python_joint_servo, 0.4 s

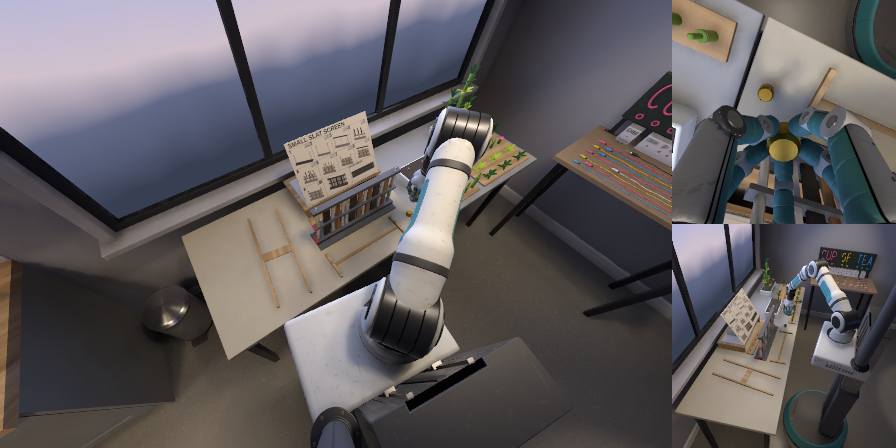R joints 46 59 79 0 43 -115, 498 -449 177, 0 0 -100, 35 94 0, 23, tips 0 -20 146, 19 -6 146, 12 16 145, -12 16 146, -20 -6 146. Torso joints 861. Base. Camera 7 155 1015, 50 -22 -83, -41 -91 0
arm.servo_j([0.796, 1.022, 1.372, -0.007, 0.746, -2.010])
arm.gripper.move(0.023)
arm.move_thumb(0.000, -0.020, 0.146)
arm.move_index(0.019, -0.006, 0.146)
arm.move_middle(0.012, 0.016, 0.145)
arm.move_ring(-0.012, 0.016, 0.146)
arm.move_little(-0.020, -0.006, 0.146)
torso.move(0.861)
base.move(0.000, 0.000, 0.000)

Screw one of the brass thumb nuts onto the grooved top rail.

arm.servo_j([0.746, 0.957, 1.340, 0.003, 0.848, -2.250])
arm.gripper.move(0.009)
arm.move_thumb(0.000, -0.013, 0.143)
arm.move_index(0.009, -0.004, 0.141)
arm.move_middle(0.006, 0.008, 0.141)
arm.move_ring(-0.006, 0.008, 0.141)
arm.move_little(-0.011, -0.003, 0.141)
